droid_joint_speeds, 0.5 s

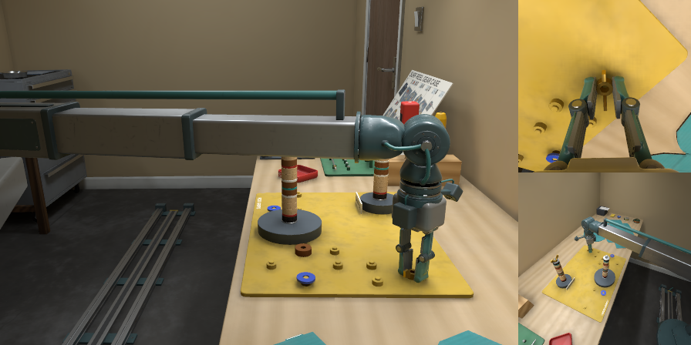R joints 31 90 253 255 0 -90 -52, 881 -496 25, 0 0 -100, 35 -94 0, 19. Torso joints 554. Base. Camera 448 -1092 424, 25 92 -30, 96 -27 -3

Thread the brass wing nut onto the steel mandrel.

[-0.01, 0.05, -0.004, -0.004, 0.00, -0.05, 0.01, 0.91, 0.000, 0.000, 0.000, 0.000]
